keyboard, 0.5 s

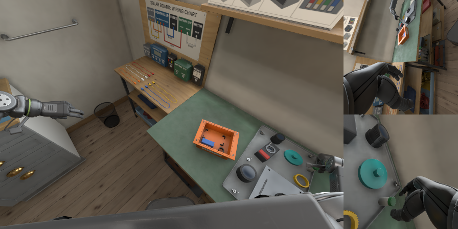R 731 647 175, 36 91 -22, 51 0 86, 22, tips 13 15 104, 13 64 105, 5 36 62, -8 34 56, -17 33 50. L -439 444 333, -7 91 42, -98 0 -17, 56, tips 13 -5 105, 20 -74 106, 5 -74 106, -8 -34 55, -18 -33 50. Base. Head -5 52. Camera 1535, 0 79 61, 100 0 0

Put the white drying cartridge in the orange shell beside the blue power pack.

R> f13 x5 thumb 0 2 1 index 0 -3 1 middle 0 0 -1 ring 0 -1 0 little 0 0 1
